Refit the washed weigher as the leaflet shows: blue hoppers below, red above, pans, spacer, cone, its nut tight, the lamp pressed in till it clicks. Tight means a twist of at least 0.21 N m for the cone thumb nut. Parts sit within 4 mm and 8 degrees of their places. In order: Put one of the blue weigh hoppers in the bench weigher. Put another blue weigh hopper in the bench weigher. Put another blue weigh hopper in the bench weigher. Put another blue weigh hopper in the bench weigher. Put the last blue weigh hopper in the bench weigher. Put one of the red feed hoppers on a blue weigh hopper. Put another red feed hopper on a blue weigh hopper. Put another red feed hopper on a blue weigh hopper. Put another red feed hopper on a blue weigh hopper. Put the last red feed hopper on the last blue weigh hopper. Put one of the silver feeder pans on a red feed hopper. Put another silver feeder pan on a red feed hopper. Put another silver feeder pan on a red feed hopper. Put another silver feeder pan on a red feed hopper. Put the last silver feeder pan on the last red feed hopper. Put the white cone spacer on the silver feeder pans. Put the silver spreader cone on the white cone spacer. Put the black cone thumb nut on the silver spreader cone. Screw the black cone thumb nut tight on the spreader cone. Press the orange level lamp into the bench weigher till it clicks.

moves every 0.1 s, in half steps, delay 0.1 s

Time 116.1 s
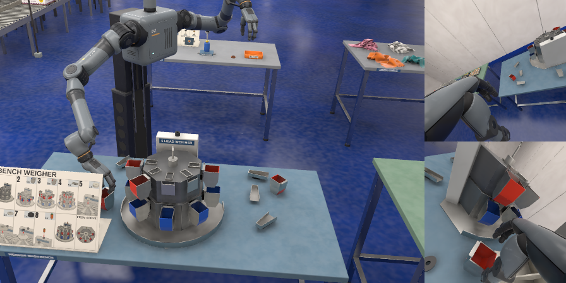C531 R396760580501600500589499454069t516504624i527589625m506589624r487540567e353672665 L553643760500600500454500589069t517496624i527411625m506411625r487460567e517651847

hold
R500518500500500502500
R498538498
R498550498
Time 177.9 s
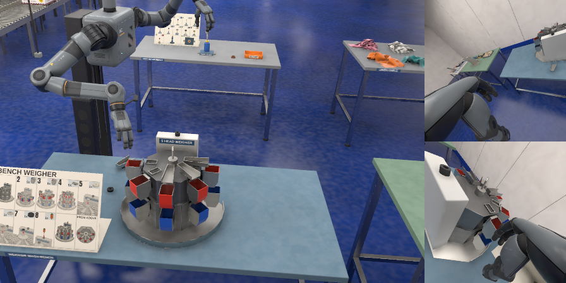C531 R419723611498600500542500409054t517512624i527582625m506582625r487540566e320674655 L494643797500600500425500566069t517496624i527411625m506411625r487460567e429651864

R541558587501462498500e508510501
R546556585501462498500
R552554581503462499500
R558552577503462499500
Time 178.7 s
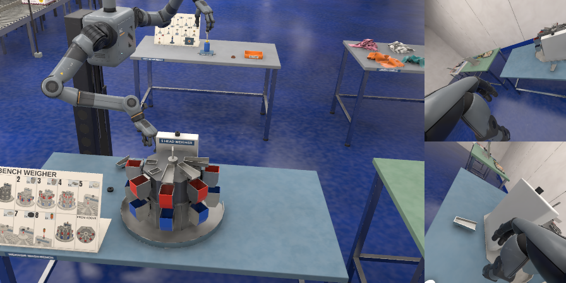C531 R441748644500600499584500445054t517512624i527582625m506582625r487540566e332683652 L494643797500600500424500566069t517496624i527411625m506411625r487460567e429651864

R594558518501466498500e591524471
R594556509501468498500
R592556502503470499500
R590552497503472499500
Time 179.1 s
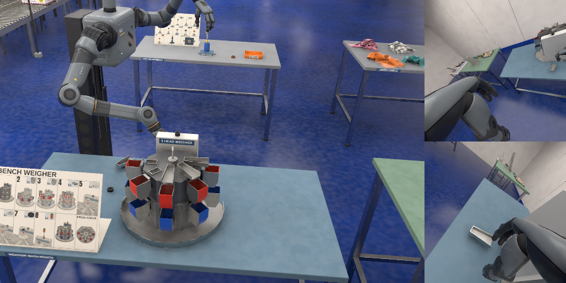C531 R461761649499600499595500469054t517512624i527582625m506582625r487540566e351689646 L495643797500600500424500566069t517496624i527411625m506411625r487460567e429651864

R579544492501476498500
R562532492501482498500
R535518493
R512504497
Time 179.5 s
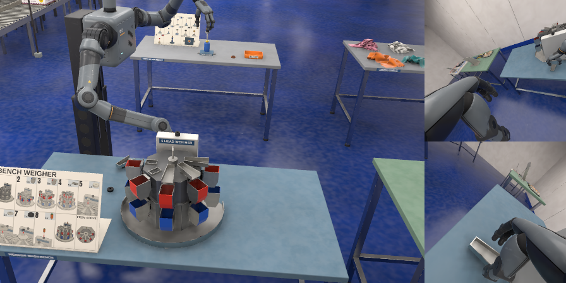C531 R478771648499600500599501486054t517512624i527582625m506582625r487540566e370691645 L495643797500600500424500566069t517496624i527411625m506411625r487460567e429651864

hold
hold
hold
hold
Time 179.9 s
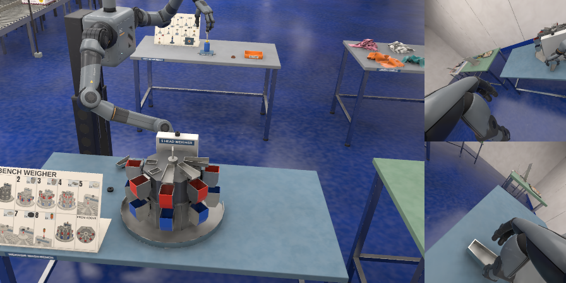C531 R479771648500600500599500487054t517512624i527582625m506582625r487540566e371691645 L494643797500600500424500566069t517496624i527411625m506411625r487460567e429651864

R502522496
R502542494498498499500
R501544498
R500534500500500500500
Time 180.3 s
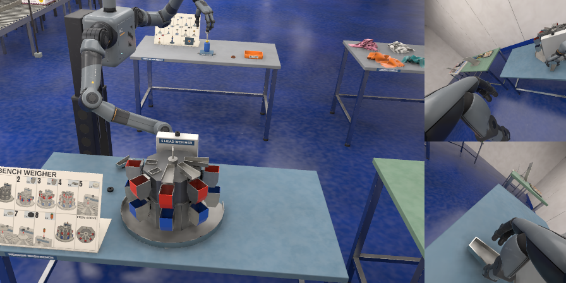C531 R479776647500600500599500487054t517512624i527582625m506582625r487540566e373693647 L494643797500600500424500566069t517496624i527411625m506411625r487460567e429651864

R498524499
R500516500
hold
R500502500
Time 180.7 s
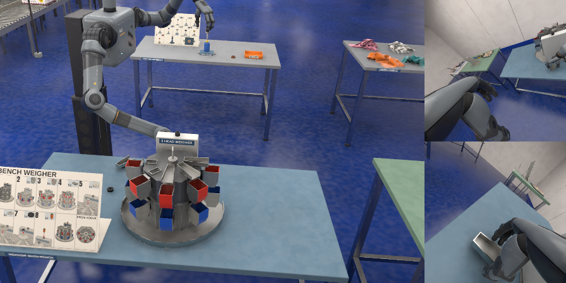C531 R479782647500600500599500487054t517512624i527582625m506582625r487540566e374695649 L494643797500600500424500566069t517496624i527411625m506411625r487460567e429651864

hold
hold
Rt500505500i500495500m500494500
Rt500511500i499489500m500488500
Rt500512500i499488500m500487500
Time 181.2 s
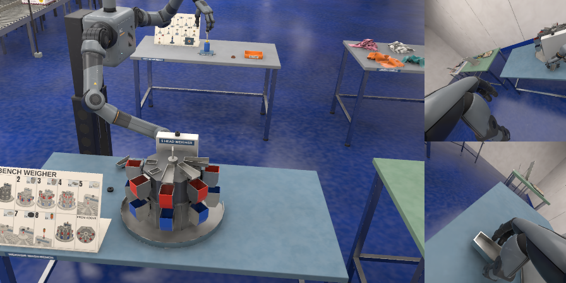C531 R479782647500600500599500487050t517514624i527580625m506580625r487540566e374695649 L494643797500600500424500566069t517496624i527411625m506411625r487460567e429651864

Rt500511499i499487499m500487499
Rt500503500i499493500m500497500
Rt500504499i500497499m500497498
Rt501511498i500496499m500496498r500500497
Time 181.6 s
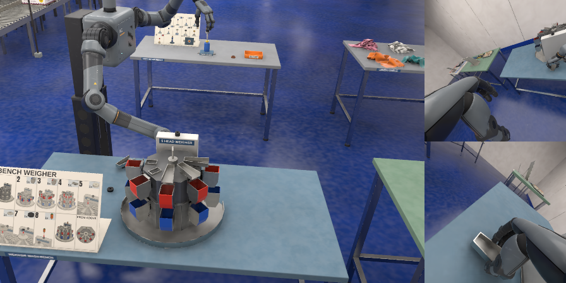C531 R479782647500600500599500487035t517519624i526570625m506570626r487540566e374695649 L494643797500600500424500566069t517496624i527411625m506411625r487460567e429651864

Rt502517496i500494498m500493497
R500490500r500500497
R500476500i499492498m500492497r500500497
R500452504i499491498r500500497
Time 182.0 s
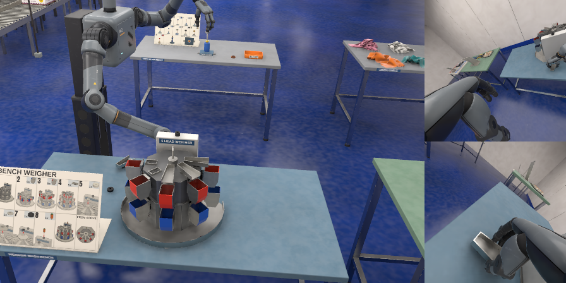C531 R479781647500600500599500487033t517521623i526570625m506570625r487540563e374695649 L495643797500600500424500566069t517496624i527411625m506411625r487460567e429651864

R499426513t501515497
R500404522500504500500m500492498r500500497
R500392522500508500500e479474472
R498390519500512500500e483474473
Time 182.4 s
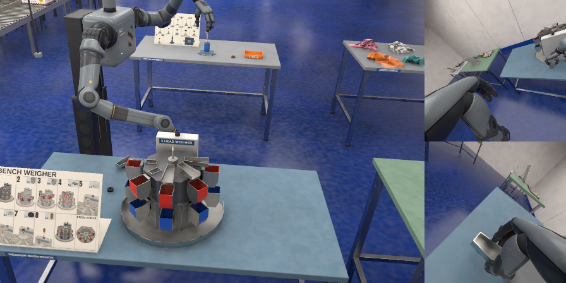C531 R479764650500600500599500485033t517521623i526570625m506570625r487540560e370691645 L494643797500600500425500566069t517496624i527411625m506411625r487460567e429651864

R498386514500514500500r500501498
R493386510501514503500
R492386503501516503500
R489388495500516500500r500501499
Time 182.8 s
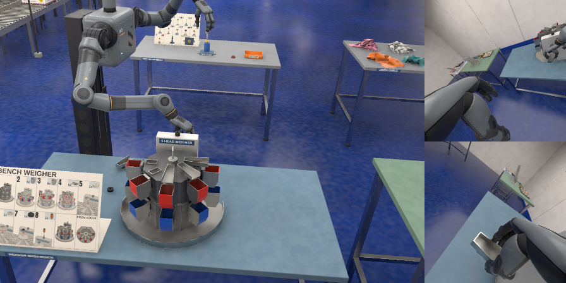C531 R478740653500600500597500476033t517521623i526570625m506570625r487541557e366686639 L495643797500600500424500566069t517496624i527411625m506411625r487460567e429651864

R485388485500516500500
R478392469499516502500
R475402452501516503500e484458471
R468412437502518501500e474456474
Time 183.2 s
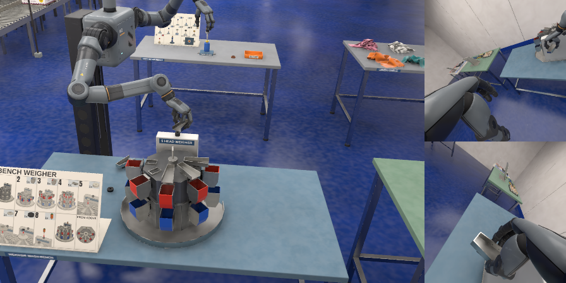C531 R474716649500600500593499464033t517521623i526570625m506570625r487542557e364680635 L494643797500600500424500566069t517496624i527411625m506411625r487460567e429651864

R462422425500518500500
R459434417499518502500
R458444410499516502500
R456458403499516502500
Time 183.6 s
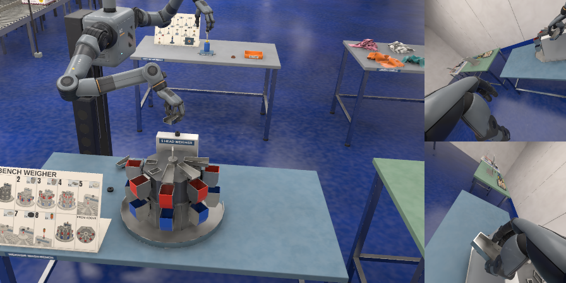C531 R466701633500600500588500452033t517521623i526570625m506570625r487542557e357672631 L494643797500600500425500566069t517496624i527411625m506411625r487460567e429651864

R455474401500516500500
R457488397500518500500
R460502394499516502500
R469516393499516502500
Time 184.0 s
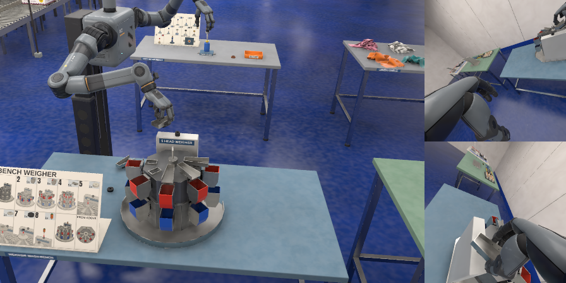C531 R457696611500600501582500442033t517521623i526570625m506570625r487542557e348669632 L494643797500600500425500566069t517496624i527411625m506411625r487460567e429651864

R478526393498514499500
R485532393498514499500e508498497
R491538394498512499500e519494491
R498542397498508499500
